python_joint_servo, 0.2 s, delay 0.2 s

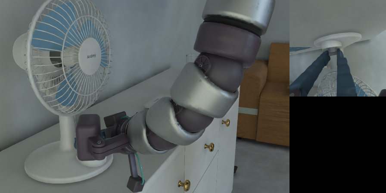R joints -75 30 -14 17 87 -22 -24, 288 672 62, 83 40 -39, -44 90 0, 30. Torso joints 318. Camera -393 747 372, 91 -31 -28, -32 -95 -1
arm.servo_j([-1.317, 0.531, -0.244, 0.290, 1.524, -0.377, -0.427])
arm.gripper.move(0.030)
torso.move(0.318)

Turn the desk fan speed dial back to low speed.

arm.servo_j([-1.287, 0.524, -0.266, 0.306, 1.479, -0.371, -0.378])
arm.gripper.move(0.022)
